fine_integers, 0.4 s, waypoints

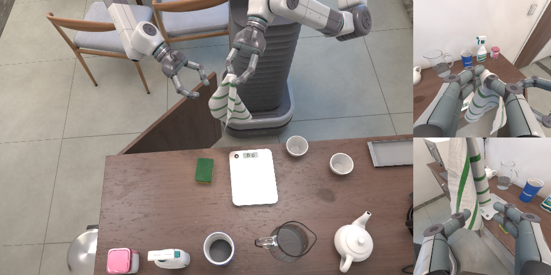R 545 -297 1138, 57 67 -47, 76 -64 1, 40, tips 0 -29 146, 12 28 147, -12 28 147. L 594 -184 1238, 80 -43 -41, -47 -89 2, 0, tips 0 5 146, 12 -4 148, -12 -1 147. Camera 1113 -227 1971, -42 -6 -91, 4 100 -8
54507,-29703,113810,-21554,-10128,-13038,3985,0,-2910,14550,1152,2775,14676,-1151,2794,14693,59433,-18383,123752,23648,-5653,15119,0,0,483,14587,1152,-357,14760,-1152,-105,14657

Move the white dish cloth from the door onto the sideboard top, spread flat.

55160,-29601,111762,-22121,-8497,-14062,4005,0,-2921,14547,1151,2751,14663,-1152,2729,14680,60548,-17224,127576,25466,-3432,15425,0,0,-2028,13050,1152,1784,13586,-1151,1813,13572
